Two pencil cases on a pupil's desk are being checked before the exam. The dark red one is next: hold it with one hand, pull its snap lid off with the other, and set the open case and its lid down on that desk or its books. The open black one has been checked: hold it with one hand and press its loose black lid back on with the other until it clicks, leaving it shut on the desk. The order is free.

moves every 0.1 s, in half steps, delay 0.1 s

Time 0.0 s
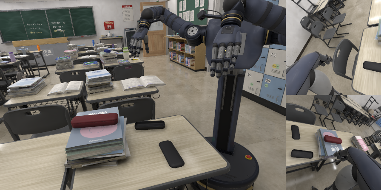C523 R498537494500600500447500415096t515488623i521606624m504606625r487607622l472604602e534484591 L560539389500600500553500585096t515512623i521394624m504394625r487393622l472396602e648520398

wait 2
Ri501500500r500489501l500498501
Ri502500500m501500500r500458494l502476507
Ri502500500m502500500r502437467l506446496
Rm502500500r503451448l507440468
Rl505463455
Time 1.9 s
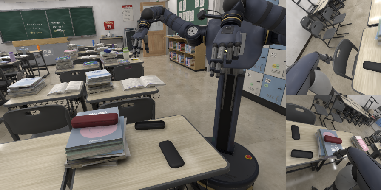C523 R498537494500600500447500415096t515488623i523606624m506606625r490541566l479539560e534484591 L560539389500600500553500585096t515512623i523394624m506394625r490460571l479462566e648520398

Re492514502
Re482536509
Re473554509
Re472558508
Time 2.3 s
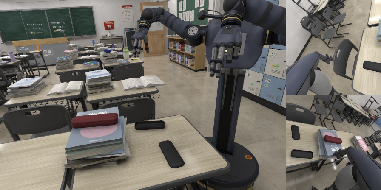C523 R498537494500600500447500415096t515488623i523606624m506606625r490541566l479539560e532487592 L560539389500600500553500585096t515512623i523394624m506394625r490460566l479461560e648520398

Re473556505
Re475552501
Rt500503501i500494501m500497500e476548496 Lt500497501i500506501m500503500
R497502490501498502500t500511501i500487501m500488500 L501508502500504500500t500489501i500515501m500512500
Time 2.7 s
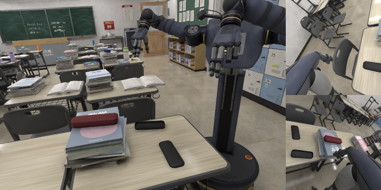C523 R497537494500600500447500415096t515488623i523606624m506606625r490541566l479539560e526499593 L560539389500600500553500585096t515512623i523394624m506394625r490460566l479461560e648520398

R487504478502496503500t500512501i500493501m500488500 L498516504500510500500t500488501m500512500
R475510459503492505500t500505500i501496500m500495500 L495530508500516500500t500489500i501504500m500511500
R464516440504488507500t500504500i501497500m500496500 L492544510500524500500t500496500i501501500m500505500
R457526423504484507500t500507501i500495500m500496500r500500499l500500499 L488558512500530500500t500496500i500503500
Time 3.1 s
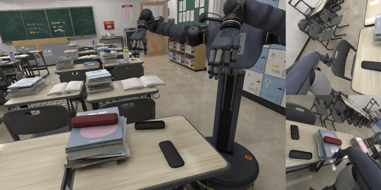C523 R495538489498600501450500413081t515499624i523595626m506595625r490541566l479539560e519506588 L560542390500600500558500581077t515500624i523408625m506407625r490460566l479461560e649523398

R449532414505482509500t500503500i500499500m500498500r500499500 L488566514503536501500t500499500i500502500
R448536412504482511500t500509500i500496500m500496500r500500499 L489568516503538501500
R449540411503482512500t500498500i500501500m500501500r500500501l501500500 L490568515500538500500i500499500
R452542412504482514500t500497500m500501500 L491568517500538500500
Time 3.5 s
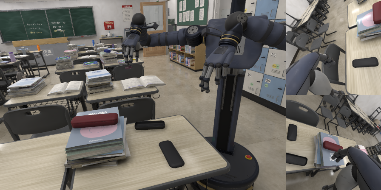C523 R484545472492600504462500408072t515505625i524591626m506592625r490540566l478539559e504530565 L557556393500600501577499564073t515497624i524410626m506409625r490460566l479461560e653532397

R451544415504482514500 L491568517501536502500e517534501
R451548418504482514500 L489568516501536502500
R451550418501482513500 L489568516500538500500
R451552418501480513500 L489568516502538499500
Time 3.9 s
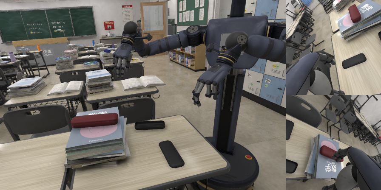C523 R473555453483598505474501403075t515502625i524592626m506592625r490540566l479539559e501542544 L555571396500600501592500540073t515497624i524410625m506409625r490460566l479461560e656540398

R452554419501480513500 L489568516501538502500
R453556421499482514500 L490568515501538502500
R452558424499482514500 L490568515500536500500
R453560426499482514500 L490568515500536500500
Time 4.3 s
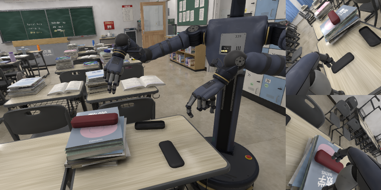C523 R462567436474596504488501401075t515502625i524592626m506592625r490540567l479539559e502548527 L552586400501600501599499512073t515497624i524409625m506409625r490460566l479461560e655548400

R455560429499482514500 L489568513500538500500
R461552442498484513500 L491564512500536500500
R469540456497488511500 L491556512500530500500
R478526471 L494540510500522500500
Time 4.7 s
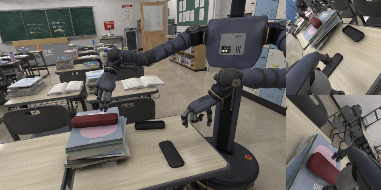C523 R453580420466594500501501400075t515502625i524592626m506592625r490540567l479539559e506549511 L550601403501600501599499484073t515497624i524409625m506409625r490460566l479461560e652554404

R486512485499496505500 L496528509500516500500
R492504495 L499514503500510500500
L500506500
R500498500
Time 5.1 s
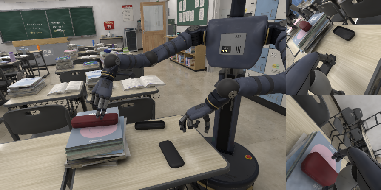C523 R450584416463593498505500400075t515502625i524592626m506592625r490540567l479539559e508548505 L549607404502600501596499471073t515497624i524409625m506409625r490460566l479461560e649557406

hold
hold
hold
R496508500
R493520500499500498500
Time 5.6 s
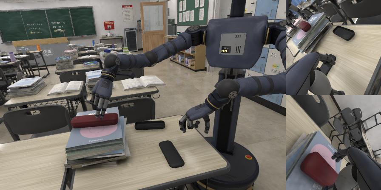C523 R450584416462593498505500400075t515502625i524592626m506592625r490540567l479539559e508548505 L549608404502600501596499471073t515497624i524409625m506409625r490460566l479461560e649557406

R492534498
R492542498
R496538500
R500526500
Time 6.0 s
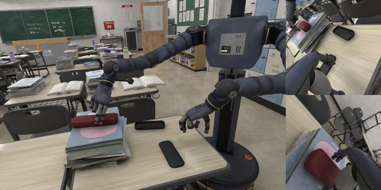C523 R448592416463593498505500400075t515502625i524592626m506592625r490540567l479539559e509550503 L549608404502600501596499471073t515497624i524409625m506409625r490460566l479461560e649557406

R500514500
hold
R500500500
Rt500503500i500497500m500496500
Rt500510500i500489500m500488500
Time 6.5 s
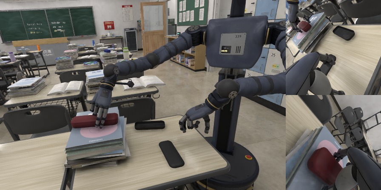C523 R448595415463593498505500400075t515502625i524592626m506592625r490540567l479539559e510551503 L549608404502600501596499471073t515497624i524409625m506409625r490460566l479461560e649557406

Rt500510500i500489500m500488500
Rt500510500i500489500m500488500
Rt500498500i500488500m500499500
Rt500507500i500497500m500496499r500500499
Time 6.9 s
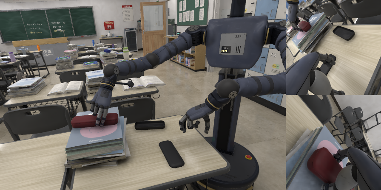C523 R448595416463593498505500400057t515510625i524582626m506581626r490540567l479539559e510551503 L549608404502600501596499471073t515497624i524409625m506409625r490460566l479461560e649557406

Rt502529496i499491499m500489497r500500497l500501498
Rt504547487i498484496m500481494l500500497
Rt504548485i498479495m499478493r500500497
R500496500t504549484i498474494m499474492r500500497l501500498
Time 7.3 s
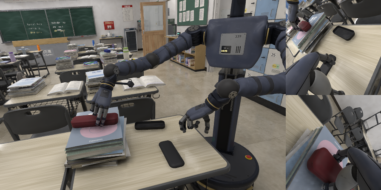C523 R448595416463593498505500400054t515511625i524580626m506580625r490540564l479539557e510551503 L549608404502600501596499471073t515497624i524409625m506409625r490460566l479461560e649557406

R500490500m499473491r500500497l501501498
R500484500r500500497l501501498
R501480502t504548483r500500497l500500498
R503480501
